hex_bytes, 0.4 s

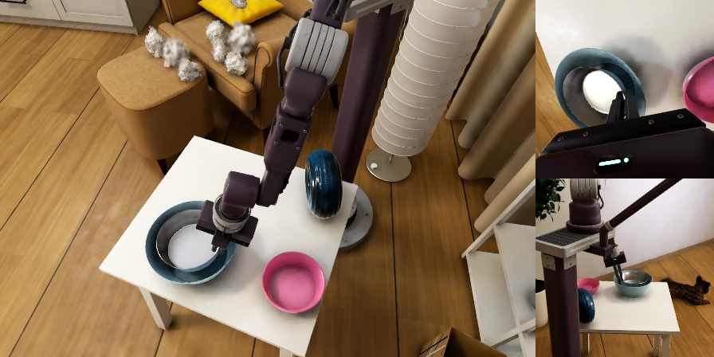R -113 742 370, -25 97 7, 94 26 -24, 5. Camera 818, 0 80 60, 100 1 0

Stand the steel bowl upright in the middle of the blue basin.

7FC850931800800800FFF
